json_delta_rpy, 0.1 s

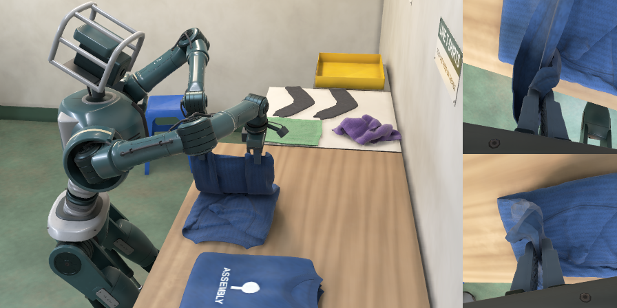R 498 -8 1002, 5 25 -97, -21 -94 -25, 7. L 323 33 1000, 5 23 -97, -21 -95 -24, 5. Base. Camera 394 -1596 1836, 1 89 -46, 100 -3 -2

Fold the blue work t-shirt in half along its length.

{"right": {"grip": 0.06}, "left": {"grip": 0.00}, "base": {"forward": -2.3, "left": -8.4, "turn_left": 0.0}}
